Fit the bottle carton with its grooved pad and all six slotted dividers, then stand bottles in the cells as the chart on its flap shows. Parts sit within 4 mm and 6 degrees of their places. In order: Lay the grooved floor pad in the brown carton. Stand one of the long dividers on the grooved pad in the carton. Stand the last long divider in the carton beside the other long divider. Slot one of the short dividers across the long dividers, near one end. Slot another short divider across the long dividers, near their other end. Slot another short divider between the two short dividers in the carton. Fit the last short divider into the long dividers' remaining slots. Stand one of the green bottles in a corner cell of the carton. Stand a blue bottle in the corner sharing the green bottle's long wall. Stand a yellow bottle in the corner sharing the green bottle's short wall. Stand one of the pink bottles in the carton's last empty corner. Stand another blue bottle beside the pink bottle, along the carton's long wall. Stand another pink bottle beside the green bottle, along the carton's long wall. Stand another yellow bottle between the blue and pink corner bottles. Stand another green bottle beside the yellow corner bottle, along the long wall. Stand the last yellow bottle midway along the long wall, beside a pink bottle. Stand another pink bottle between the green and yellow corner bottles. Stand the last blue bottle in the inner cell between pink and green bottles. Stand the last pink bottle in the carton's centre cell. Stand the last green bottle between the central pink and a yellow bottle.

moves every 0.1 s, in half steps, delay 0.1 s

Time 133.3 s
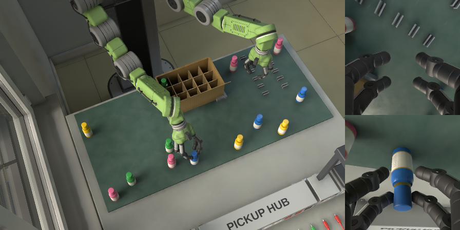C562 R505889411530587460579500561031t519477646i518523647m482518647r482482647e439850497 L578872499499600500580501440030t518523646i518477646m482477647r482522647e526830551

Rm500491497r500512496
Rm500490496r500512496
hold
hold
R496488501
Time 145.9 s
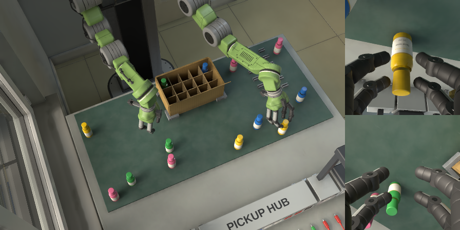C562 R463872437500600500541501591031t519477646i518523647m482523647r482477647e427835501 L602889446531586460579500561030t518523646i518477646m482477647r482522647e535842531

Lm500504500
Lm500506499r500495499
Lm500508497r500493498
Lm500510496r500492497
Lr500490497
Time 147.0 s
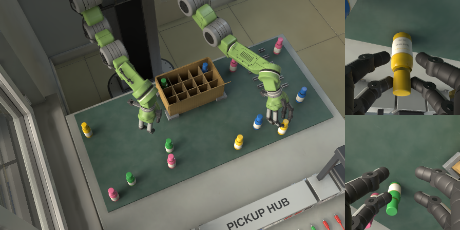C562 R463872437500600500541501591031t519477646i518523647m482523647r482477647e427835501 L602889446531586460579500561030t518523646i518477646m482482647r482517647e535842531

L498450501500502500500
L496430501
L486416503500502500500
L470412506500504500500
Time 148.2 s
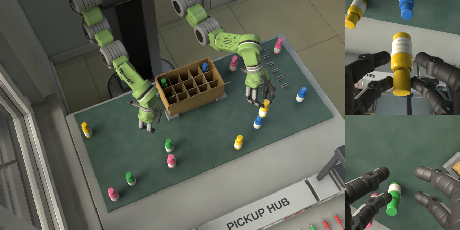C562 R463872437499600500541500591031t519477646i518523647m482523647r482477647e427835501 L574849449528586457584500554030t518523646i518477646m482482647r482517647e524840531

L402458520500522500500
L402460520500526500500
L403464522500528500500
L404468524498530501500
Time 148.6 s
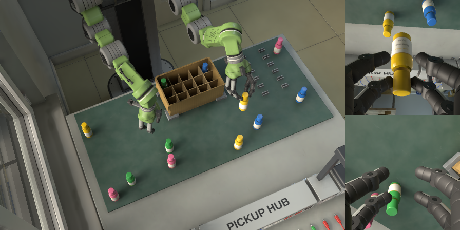C562 R463872437500600500541500591031t519477646i518523647m482523647r482477647e427835501 L553840452521585452592500540030t518523646i518477646m482482647r482517647e516840533

L402470524498532501500
L401472527498534501500
L402476529498534501500
L402478531498532501500
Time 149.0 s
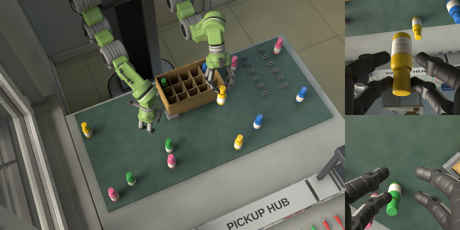C562 R463872437500600500541500591031t519477646i518523647m482523647r482477647e427835501 L532833457510584447598500518030t518523646i518477646m482482647r482517647e509839537

L403484537498532501500
L404490541498532501500
L407498548500530500500
L412508555500526500500
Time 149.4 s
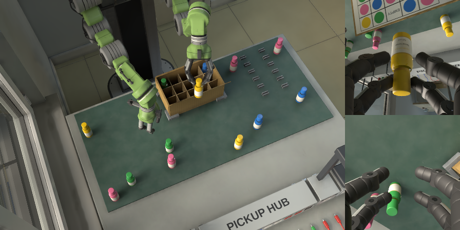C562 R463872437500600500541500591031t519477646i518523647m482523647r482477647e427835501 L511830464497583444600500494030t518523646i518477646m482482647r482517647e501839544

Re501502497 L421530556499526503500e472516570
L433552553499526503500
L448572542499522503500
R501500502 L466586529500520500500
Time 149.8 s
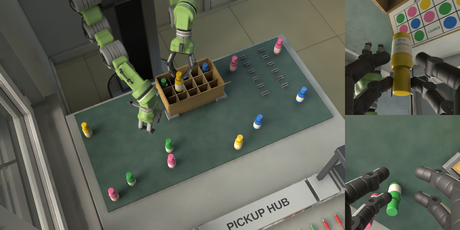C562 R463872437500600500541500591031t519477646i518523647m482523647r482477647e427835501 L493836475486582444597500476030t518523646i518477646m482482647r482517647e495844557

L481582516500518500500e496552538
L490566508501514502500
L498546505501508502500
L500526504500504500500
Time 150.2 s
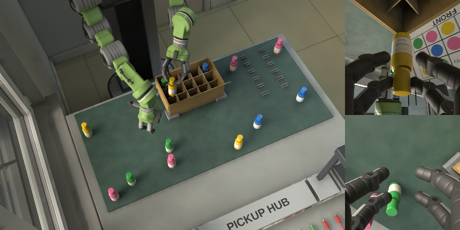C562 R463872437499600500541500591031t519477646i518523647m482523647r482477647e427835501 L488853478479582447593500463030t518523646i518477646m482482647r482517647e494856566

L499514503
hold
L499498503
hold
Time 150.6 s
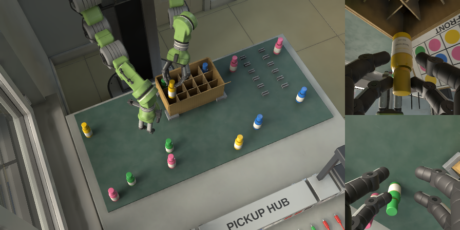C562 R463872437500600500541500591031t519477646i518523647m482523647r482477647e427835501 L488857479478582447592500462030t518523646i518477646m482482647r482517647e494858567

L499502503
L498516501497500499500
L498534501495500498500
L499554503495500498500
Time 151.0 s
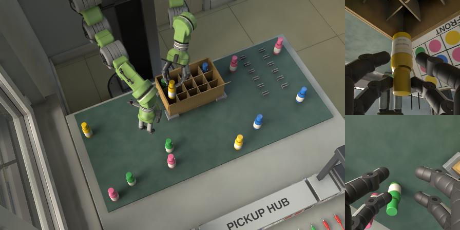C562 R463872437500600500541500591031t519477646i518523647m482523647r482477647e427835501 L488858479478582447592500462030t518523646i518477646m482482647r482517647e494859568

L501566502
L501572502
L499572503
L499570503
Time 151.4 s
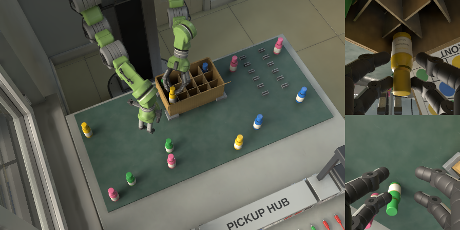C562 R463872437500600500541500591031t519477646i518523647m482523647r482477647e427835501 L488872478479581445592498462030t518523646i518477646m482482647r482517647e493866575

L499562503
L499546503
L499530503
L499514503
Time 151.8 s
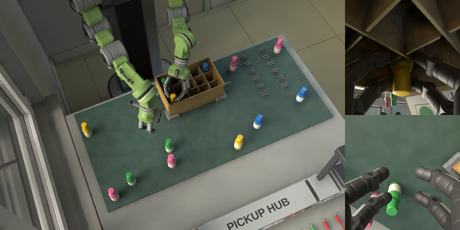C562 R463872437500600500541500591031t519477646i518523647m482523647r482477647e427835501 L488886478479581445592498462030t518523646i518477646m482482647r482517647e492870581

hold
hold
Lm500492500r500508500
Lm500493499r500507499
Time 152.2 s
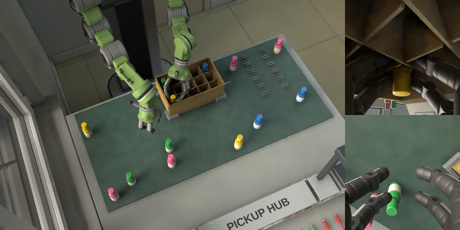C562 R463872437500600500541500591031t519477646i518523647m482523647r482477647e427835501 L488887478479581445592498462030t518523646i518477646m482482647r482517647e492871582

Lm500493499r500507499
Lm500496500r500504500
Lm500499501r500501501
Lm500501502r500499501
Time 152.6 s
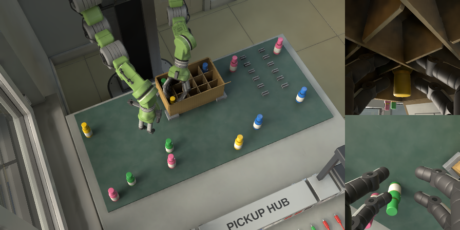C562 R463872437500600500541500591031t519477646i518523647m482523647r482477647e427835501 L488888478479581445592498462030t518523646i518477646m482476646r482524646e492871582

Lm500503502
Lm500504502r500498500
Lm500502500
Lm500500499
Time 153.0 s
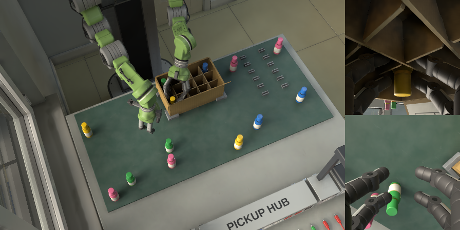C562 R463872437500600500541500591031t519477646i518523647m482523647r482477647e427835501 L488888479479581445592498462030t518523646i518477646m482478648r482523647e492871582

hold
Lm500498499
hold
hold
L501500502
Lr500501500
L500500500
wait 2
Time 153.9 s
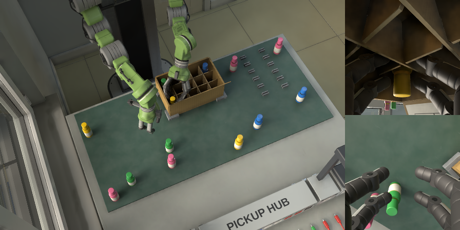C562 R463872437500600500541500591031t519477646i518523647m482523647r482477647e427835501 L488888478479581445592498462030t518523646i518477646m482477647r482523647e492871582

hold
L499482503
L499460503500498500500
L499432503500496500500
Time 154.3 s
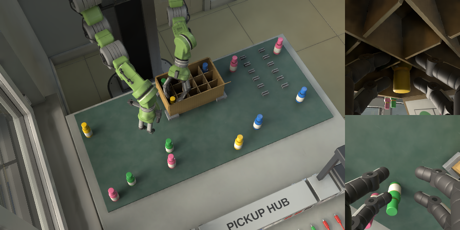C562 R463872437500600500541500591031t519477646i518523647m482523647r482477647e427835501 L488885478479581445592498462030t518523646i518477646m482477647r482523647e492870581

L498410501500494500500
L498398501502492499500
L501396502502490499500
L513400499502486499500
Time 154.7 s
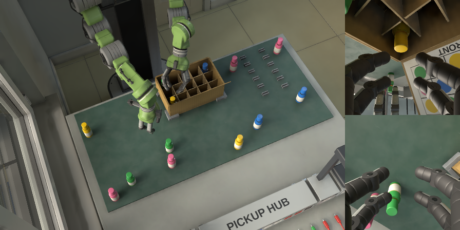C562 R463872437500600500541500591031t519477646i518523647m482523647r482477647e427835501 L488866478482581444594498467030t518523646i518477646m482477647r482523647e493865574

L530408494502484499500
L556428488503484501500
L580448485503484501500
L596470481502486499500
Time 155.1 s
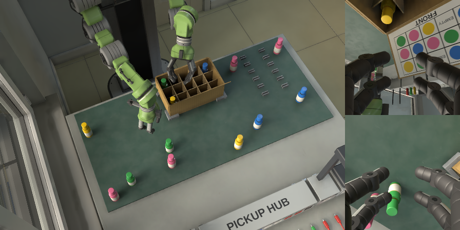C562 R463872437500600500541500591031t519477646i518523647m482523647r482477647e427835501 L497848477488582444598499478030t518523646i518477646m482477647r482523647e495855563

L600484481499488498500
L601492483499490498500
L602498485500490500500
L601504494500488500500
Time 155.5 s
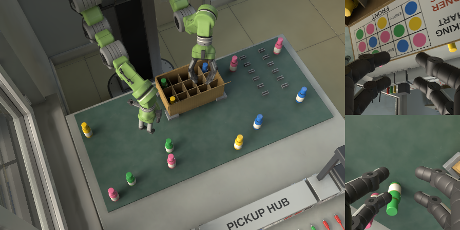C562 R463872437500600500541500591031t519477646i518523647m482523647r482477647e427835501 L520845472493582444599499486030t518523646i518477646m482477647r482523647e502850557

L600506503501488497500
L599508516501488497500
L597508528500488500500
L594512540500486500500
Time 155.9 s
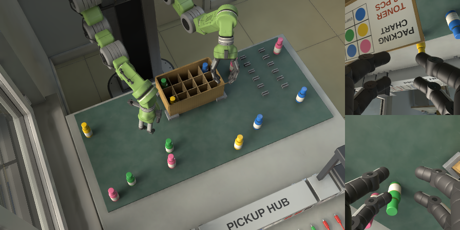C562 R463872437500600500541500591031t519477646i518523647m482523647r482477647e427835501 L542847474498583444600499495030t518523646i518477646m482477647r482523647e511848555

L589514548501486497500
L581516558501486497500
L576518566502486499500
L572518572502486499500
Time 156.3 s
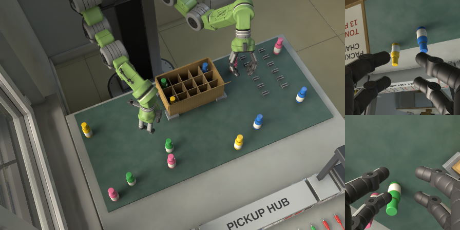C562 R463872437500600500541500591031t519477646i518523647m482523647r482477647e427835501 L562850486504583444600499505030t518523646i518477646m482477647r482523647e517849559

Re501502497 L567518576502486499500e509500533
L564516578502486499500
L560516579502484499500
L559516582503484501500
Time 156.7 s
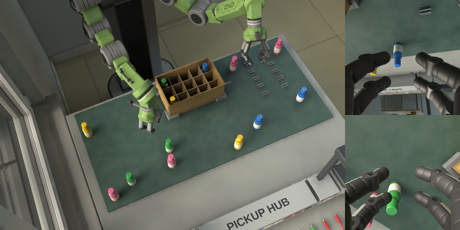C562 R463872437500600500541500591031t519477646i518523647m482523647r482477647e427835501 L577854503509583446599499515030t518523646i518477646m482477647r482523647e520850567

L556514585504484500500
L554514586504482500500
L550512588502482499500
L547510591502480499500
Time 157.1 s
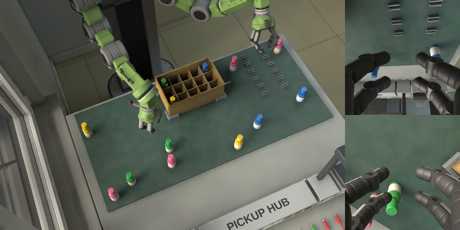C562 R464872437500600500541500591031t519477646i518523647m482523647r482477647e427835501 L589858522515585449596500528030t518523646i518477646m482477647r482523647e522851574

L546510592503480501500
L544512592503480501500
L543516591504478500500
L540526588504476500500
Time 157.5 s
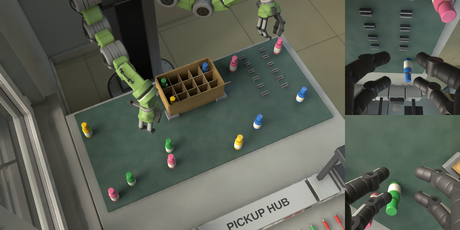C562 R464872438500600500541500591031t519477646i518523647m482523647r482477647e427835501 L599861542522585452591500542030t518523646i518477646m482477647r482523647e523852580

L537536580503476501500
L527544562503478501500
L516544541502482499500
L506536521502486499500
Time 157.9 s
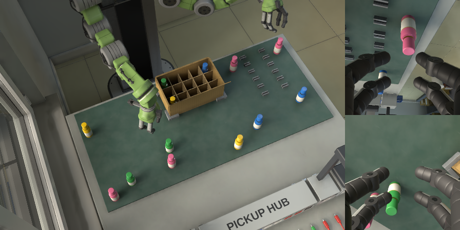C562 R464872438500600500541501591031t519477646i518523647m482523647r482477647e427835501 L607869558528586458583501556030t518523646i518477646m482477647r482523647e524855585

L499524509502492499500
L496512501
hold
L498498501
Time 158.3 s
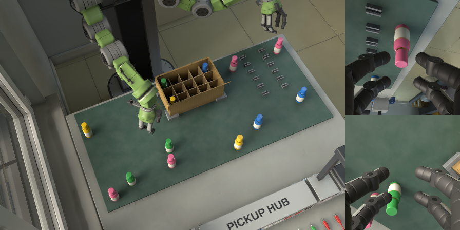C562 R463872437500600500541501591031t519477646i518523647m482523647r482477647e427835500 L608874560530587460580500561030t518523646i518477646m482477647r482523647e521858585

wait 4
L496498500
hold
L496496501
hold
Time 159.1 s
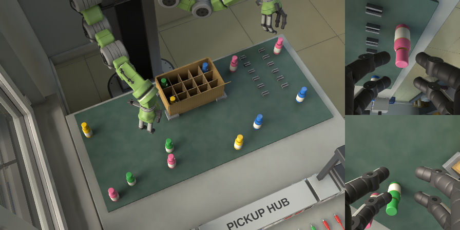C562 R464872437499600500541501591031t519477646i518523647m482523647r482477647e427835501 L607874560530587460580500561030t518523646i518477646m482477647r482523647e521858585

hold
L501510497500498500500e506516498
L503524492e503518497
L506534489
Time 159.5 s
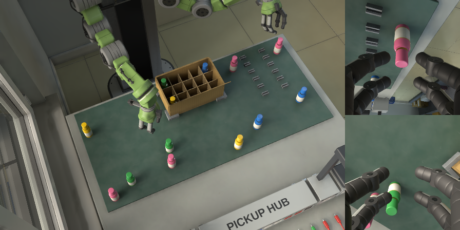C562 R464872437500600500541501591031t519477646i518523647m482523647r482477647e427836500 L608875559531587460579500561030t518523646i518477646m482477647r482523647e522859585

L509538485
L507542486
L506540489
L505532491
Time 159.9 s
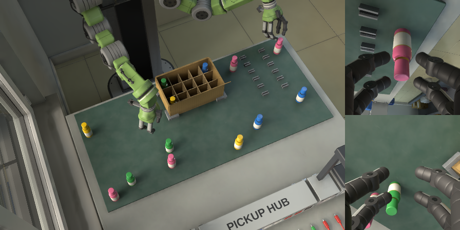C562 R464872437500600500541501591031t519477646i518523647m482523647r482477647e427836500 L610884556530587461579500561030t518523646i518477646m482477647r482523647e521862584

L504520494
hold
L497500499
L496498501
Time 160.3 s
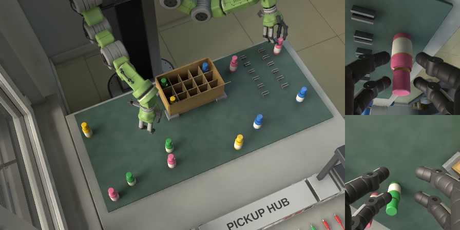C562 R464872437499600500541501591031t519477646i518523647m482523647r482477647e427836500 L611889555530587460579500561030t518523646i518477646m482477647r482523647e521864584

hold
hold
hold
L498498501m500507500r500493500
hold
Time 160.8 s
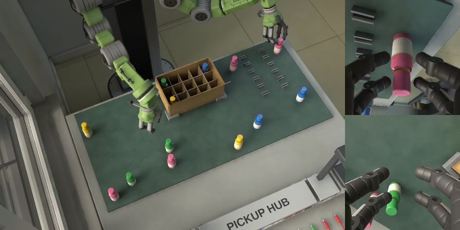C562 R464872437499600500541501591031t519477646i518523647m482523647r482477647e427836500 L611889555531587460579500561030t518523646i518477646m482477647r482523647e521864584

hold
Lr500496499
Lm500505499r500494498
Lm500507498r500492497
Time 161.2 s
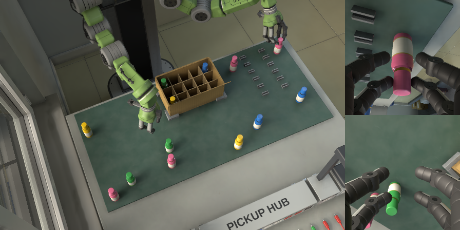C562 R464872437499600500541501591031t519477646i518523647m482523647r482477647e427836500 L611889555531587460579500561030t518523646i518477646m482481647r482519647e521864584

Lm500509498r500491497
Lm500511497r500489496
Lm500512496r500488496
Lm500513496r500487496
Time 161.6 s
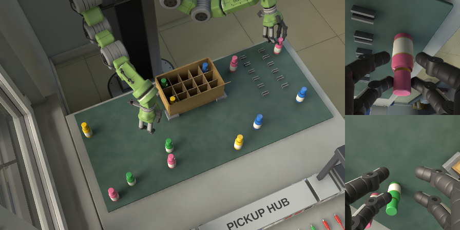C562 R464872437499600500541501591031t519477646i518523647m482523647r482477647e427836500 L611889555531587460579500561030t518523646i518477646m482482647r482518647e521864584

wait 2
L498488501
L498474501
L498450501500498500500
L496428501499494498500
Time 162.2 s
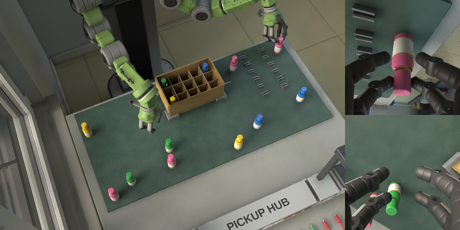C562 R464872437499600500541501591031t519477646i518523647m482523647r482477647e427836500 L611887555531587461579500561030t518523646i518477646m482483647r482518647e521863584

L496412500497492499500
L493402494497490499500
L488404475499488498500
L479418453499486498500
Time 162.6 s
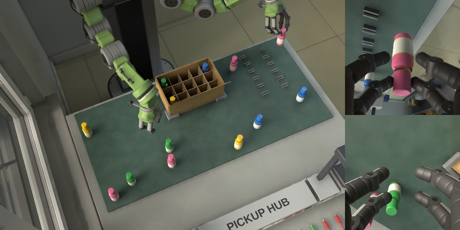C562 R464872437499600500541501591031t519477646i518523647m482523647r482477647e427836500 L611869554534586462575500566030t518523646i518477646m482483647r482518647e525857583

L470438430497488499500
L462460416497490499500
L459476409498490501500
L458486407498492501500
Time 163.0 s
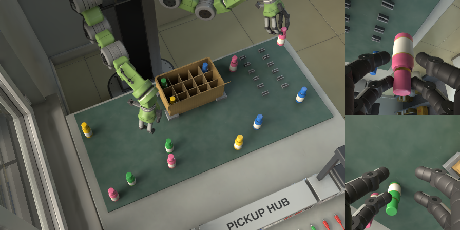C562 R464872437499600500541501591031t519477646i518523647m482523647r482477647e427836500 L606855540538585464569500573030t518523646i518477646m482483647r482518647e526853577

L456490408499492498500
L451488410499492498500
L446482414497494499500
L439478419497496499500
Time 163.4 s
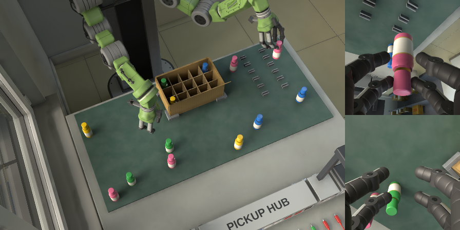C562 R464872437499600500541501591031t519477646i518523647m482523647r482477647e427836500 L597853519541585467563499577030t518523646i518477646m482483647r482518647e523853567

L433474426497496499500
L429470430
L423468438500498500500
L418466447500496500500
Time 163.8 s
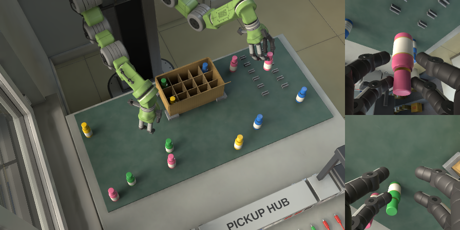C562 R464872437499600500541501591031t519477646i518523647m482523647r482477647e427836501 L583848501543584468561500580030t518523646i518477646m482483647r482518647e518851559

L411468456497496499500
L404474465497494499500
L399484480500492500500
L398494494500490500500
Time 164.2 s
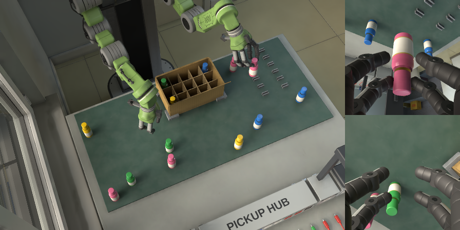C562 R463872437499600500541501591031t519477646i518523647m482523647r482477647e427836501 L565842491545584469557500582030t518523646i518477646m482483647r482518647e510847554

L398506509497488499500
L401516521497486499500
L407530527499484498500
L415542525499484498500e463516543
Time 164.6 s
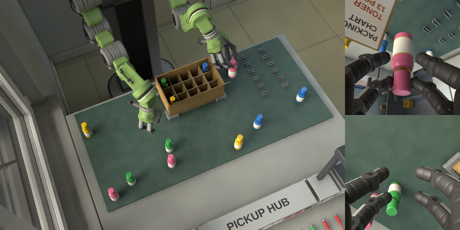C562 R463872437500600500541500591031t519477646i518523647m482523647r482477647e427836500 L542843491549583472550500587030t518523646i518477646m482483647r482518647e498847559

L438550518500486500500e476520536
L462552513500488500500e488520529
L481544507500492500500
L493528503
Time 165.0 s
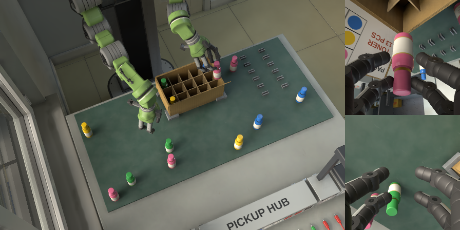C562 R463872437500600500541500591031t519477646i518523647m482523647r482477647e427836500 L528853495553582477540500592030t518523646i518477646m482483647r482518647e492852567

L499512503
hold
hold
hold
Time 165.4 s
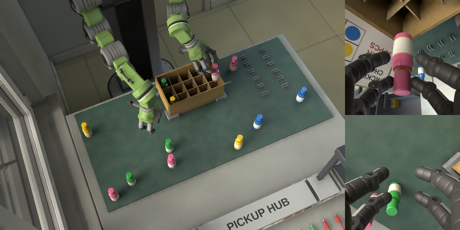C562 R463872437500600500541500591031t519477646i518523647m482523647r482477647e427836500 L528857495553582478539500592030t518523646i518477646m482483647r482518647e492854569

hold
hold
L501500502
hold
